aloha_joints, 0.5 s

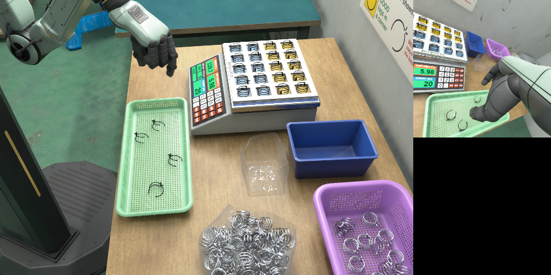R joints 84 7 133 -8 -103 9, 122 -460 225, 0 0 -100, -12 -99 0, 42, tips 19 14 149, 20 98 150, 8 52 89, -13 48 79. Torso joints 654. Base. Camera -580 -956 822, 62 33 -71, 43 -90 -4
[1.461, 0.121, 2.317, -0.141, -1.802, 0.151, 0.37, 0.019, 0.014, 0.149, 0.020, 0.098, 0.150, 0.008, 0.052, 0.089, -0.013, 0.048, 0.079, 0.654, 0.000, 0.000, 0.000]

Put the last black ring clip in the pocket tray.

done
